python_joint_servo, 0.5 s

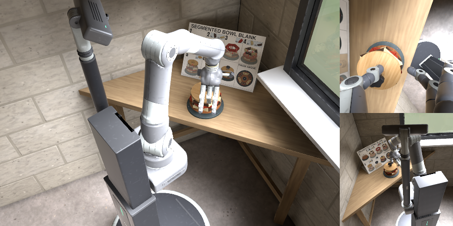R joints -33 10 -17 120 -12 59 138, 476 128 146, 1 0 -100, -77 -64 -1, 62, tips 0 -46 176, 30 122 159, 0 39 178, -30 125 157. Torso joints 741. Base. Camera -348 -732 1355, 37 55 -75, 79 -61 -6
arm.servo_j([-0.568, 0.174, -0.290, 2.089, -0.210, 1.028, 2.410])
arm.gripper.move(0.062)
arm.move_thumb(0.000, -0.046, 0.176)
arm.move_index(0.030, 0.122, 0.159)
arm.move_middle(0.000, 0.039, 0.178)
arm.move_ring(-0.030, 0.125, 0.157)
torso.move(0.741)
base.move(0.000, 0.000, 0.000)

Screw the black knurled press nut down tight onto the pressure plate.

arm.servo_j([-0.651, 0.125, -0.238, 2.152, -0.233, 1.013, 2.556])
arm.gripper.move(0.056)
arm.move_thumb(0.000, -0.039, 0.176)
arm.move_index(0.030, 0.126, 0.156)
arm.move_ring(-0.030, 0.124, 0.157)
base.move(0.000, 0.000, 0.001)
